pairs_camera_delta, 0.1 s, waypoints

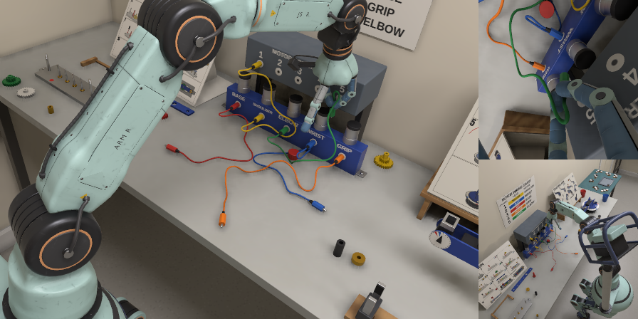R 218 -132 1037, 9 62 78, 62 -65 44, 70, tips 0 -116 123, 6 2 145, -6 3 145. Base. Camera 729, 8 -77 -64

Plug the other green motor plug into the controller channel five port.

position x=+0 y=+0 z=+0 grip=-2 thumb thumb_x=+0 thumb_y=-1 thumb_z=-1 index index_x=-2 index_y=+0 index_z=-1 middle middle_x=+2 middle_y=+0 middle_z=-1 | base forward=+0 left=+1 turn_left=+0.0
